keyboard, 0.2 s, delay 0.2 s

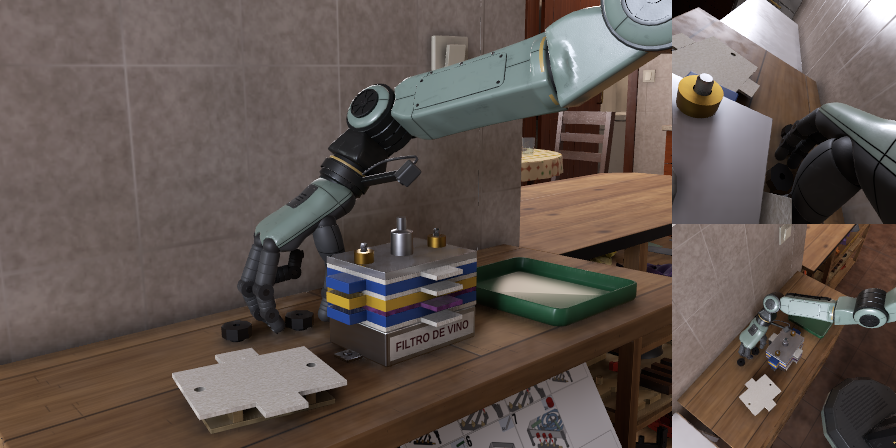R -52 266 797, 0 100 0, -94 0 -35, 47, tips 19 23 148, 31 88 150, 8 89 150, -13 49 78. Camera 286, -1 19 98, 100 3 0

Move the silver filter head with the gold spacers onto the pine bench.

> r23 x1
